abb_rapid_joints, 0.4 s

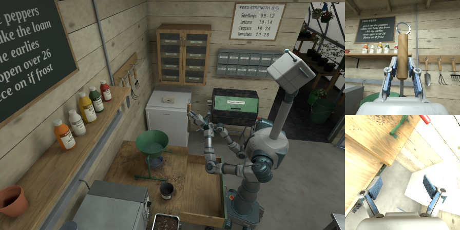R joints 13 -5 -4 128 5 -87 130, 522 -146 1004, 78 19 -60, 57 -63 53, 96. L joints 56 -6 -53 89 -82 -71 -116, 580 -7 1358, 68 29 67, 39 -92 1, 26. Torso joints 411. Base. Camera 238 1090 2193, 32 -73 -60, -92 -39 -1
T_ROB_R: MoveAbsJ [12.8,-5.3,-3.5,127.9,5.2,-87.5,129.6], vmax, fine, tool0;
T_ROB_R: g_MoveTo 96.0;
T_ROB_L: MoveAbsJ [56.4,-5.7,-53.1,89.1,-81.5,-70.8,-116.5], vmax, fine, tool0;
T_ROB_L: g_MoveTo 25.7;
Set_torso [411.2];
Set_base [0.0,0.0,0.0];

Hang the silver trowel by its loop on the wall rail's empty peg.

T_ROB_R: MoveAbsJ [12.8,-5.0,-2.9,127.9,6.0,-87.4,129.4], vmax, fine, tool0;
T_ROB_L: MoveAbsJ [56.7,-6.4,-53.4,88.2,-81.8,-71.0,-116.2], vmax, fine, tool0;
T_ROB_L: g_MoveTo 0.2;
Set_base [28.3,-84.6,-0.6];
